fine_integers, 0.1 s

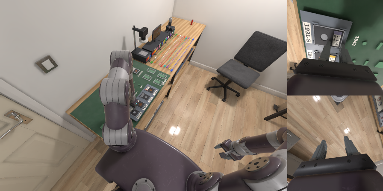R 335 -327 880, 0 0 -100, 46 89 0, 57. L 318 340 842, 0 0 -100, 1 100 0, 31. Base. Head 31 56. Camera 3 37 1653, 47 29 -83, 52 -85 0
33509,-32666,88045,7422,30490,44,5695,31808,34018,84164,144,31400,23,3052,0,0,0,5497,9795

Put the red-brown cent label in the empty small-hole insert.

33513,-32680,88039,7421,30487,31,5695,31824,34050,84181,145,31405,32,2651,23,0,0,5494,9795
